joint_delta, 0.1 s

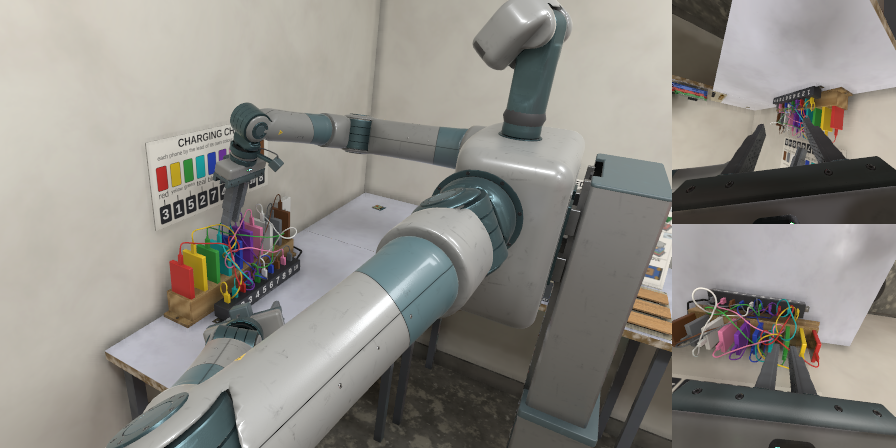R joints 86 11 -78 89 -110 97 -105, 680 25 266, 28 0 -96, 0 100 0, 18. L joints 61 85 -99 137 -129 0 26, 438 218 191, 48 -79 -39, 75 60 -28, 69. Torso joints 764. Base. Camera -48 805 733, 44 -80 -41, -86 -50 6

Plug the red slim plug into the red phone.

R499507498521497505513500 B500500500
